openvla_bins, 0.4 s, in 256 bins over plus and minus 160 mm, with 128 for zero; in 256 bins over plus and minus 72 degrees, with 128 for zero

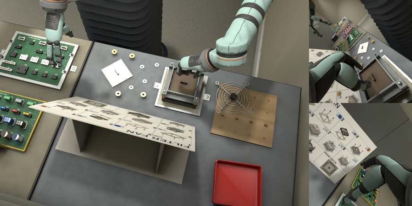R -250 -150 814, 0 39 92, -25 89 -38, 81, tips 13 -10 103, 18 89 104, 3 90 105. L 103 -89 916, 1 39 92, 98 16 -8, 22, tips 12 -15 105, 13 -63 105, 5 -36 62. Base. Camera 933, 0 -39 -92

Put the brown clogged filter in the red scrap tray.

128 128 128 128 128 128 255 128 128 128 128 128 128 128 128 128 123 131 137 127 130 134 70 128 128 128 128 128 128 128 128 128 128 128 128
